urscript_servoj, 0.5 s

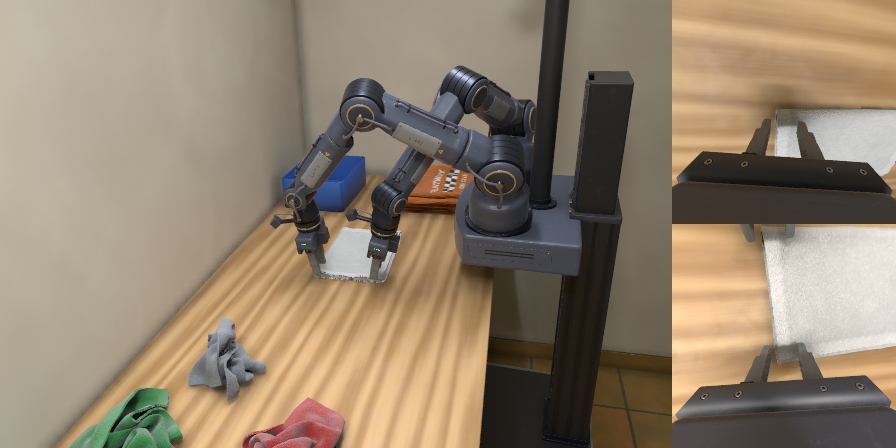R joints -73 84 -26 79 4 39 56, 362 193 38, 22 -14 -97, 5 -99 15, 37. L joints 6 59 -2 83 -14 43 7, 518 206 38, -10 -16 -98, 5 -99 15, 37. Torso joints 575. Base. Camera -35 1531 809, 32 -85 -41, -94 -33 -5
servoj([-1.2707, 1.4608, -0.4456, 1.3812, 0.0646, 0.6759, 0.9690]) # right
rq_move(170) # right
servoj([0.1126, 1.0267, -0.0382, 1.4463, -0.2501, 0.7587, 0.1172]) # left
rq_move(169) # left
set_torso([0.575])
set_base([0.000, 0.000, 0.0000])

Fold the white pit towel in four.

servoj([-1.2568, 1.5139, -0.4393, 1.3595, 0.0681, 0.6432, 0.9766]) # right
servoj([0.1250, 1.0795, -0.0427, 1.4247, -0.2531, 0.7250, 0.1120]) # left
